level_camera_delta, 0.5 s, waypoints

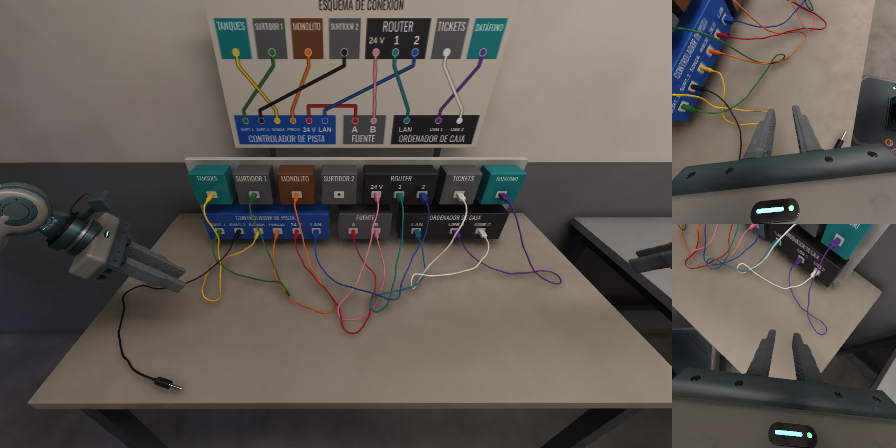R 551 346 365, -33 82 47, 82 1 57, 30. L -331 434 404, 52 82 23, 39 1 -92, 30. Base. Head 0 36. Camera 590, 0 59 81, 100 0 0

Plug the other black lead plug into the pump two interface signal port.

R500500500500500500500 L484550377499565499500 B500500500
